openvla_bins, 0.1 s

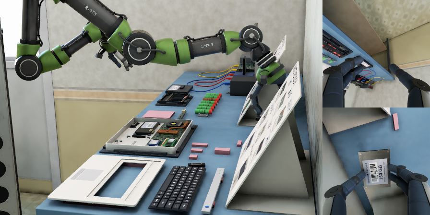R 346 7 1562, 3 97 26, -92 -8 39, 50, tips 0 -33 145, 12 34 147, -12 34 147. L -165 -184 2146, 48 72 50, -60 -14 79, 59, tips 0 39 146, 12 -37 147, -12 -37 147. Base. Camera 503, -3 -97 -26

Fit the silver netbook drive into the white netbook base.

123 128 129 128 128 128 70 128 128 128 128 128 128 128 128 128 128 128 128 128 128 128 120 128 128 128 128 128 128 128 128 128 128 128 128
